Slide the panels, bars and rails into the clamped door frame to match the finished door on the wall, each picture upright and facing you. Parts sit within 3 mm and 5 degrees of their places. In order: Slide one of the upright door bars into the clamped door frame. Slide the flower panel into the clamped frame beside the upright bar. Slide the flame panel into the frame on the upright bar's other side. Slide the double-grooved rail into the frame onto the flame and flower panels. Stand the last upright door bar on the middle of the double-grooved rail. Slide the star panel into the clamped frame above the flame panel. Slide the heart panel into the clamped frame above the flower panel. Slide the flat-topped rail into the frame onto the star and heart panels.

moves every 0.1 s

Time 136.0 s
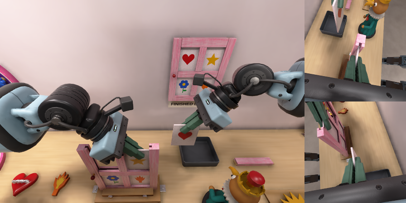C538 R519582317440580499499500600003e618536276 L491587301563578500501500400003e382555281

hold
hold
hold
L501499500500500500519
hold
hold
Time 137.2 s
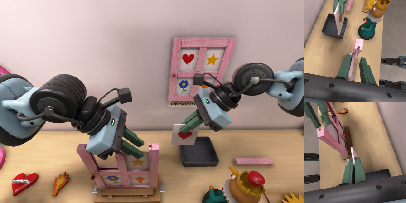C538 R519581317439580499499500600003e618536276 L490579301563578502503500400022e382553281

R481477498504499501500 L468470517503487500528
R470467496505498501500 L454476524506480501500
R463461495507498501500 L447483529508475502500e469485466
R461459493507498501500 L444491531510474504500
R459460491506499501500e472471510 L442498529511475506500
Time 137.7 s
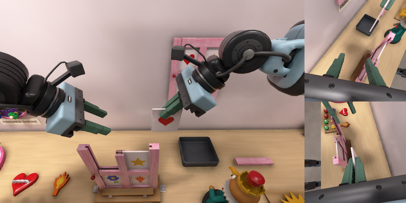C538 R501562314438578506496489599003e608526281 L463569316552577537542515410050e367546266

R457465488503499501500e468470509 L442507523510479507500
R455469484 L445513517508484507500
R453478480498500500500 L455515511505490505500
R451486477496501500500 L468511507502495503500
R452498475494501499500 L483507504501498501500
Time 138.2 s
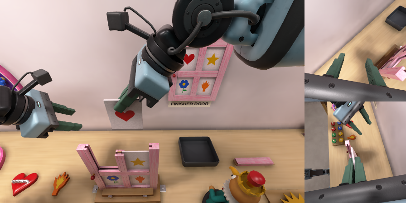C538 R475550303439579504496492600003e588512286 L439575323535576555558528424050e358548250

R455507474493502499500
R464511478494502499500e466491504 L500500500
R474511484496501499500
R487506491498500500500
R497503497
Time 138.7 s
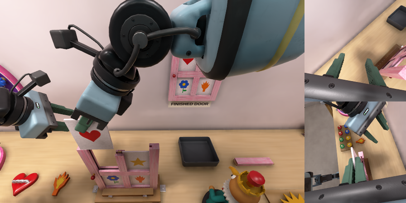C538 R461554294440580499498500600003e571508289 L438575323535576555558528424050e357548249

R501500500
hold
hold
hold
R501503506500500501500
R503505511499500503500
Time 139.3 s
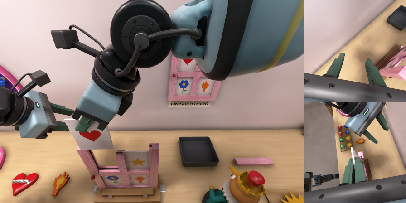C538 R461555295439580499498500600003e572509289 L438575323535576555558528424050e357548249

R503507510499500503500
R502508506500500503500
R501509502500500503500
R502509500500500503500
R501508500500501503500
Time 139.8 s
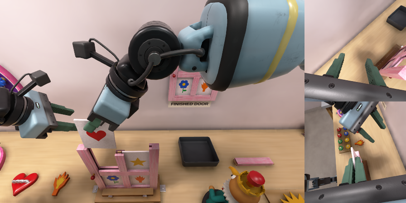C538 R462559298435576498498500600003e575514291 L438575323535576555558528424050e357548249

R500508500500500503500
R500505500
hold
hold
R502499500499501504500
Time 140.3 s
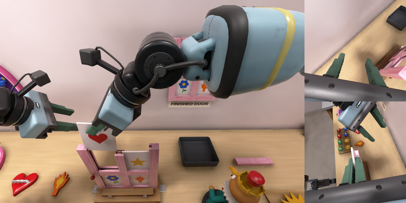C538 R462561298433574499498500600003e576515292 L438575323535576555558528424050e357548249

R504499500499501507500
R503501500500500506500
R501504500
R500506500
R499507500500500499500
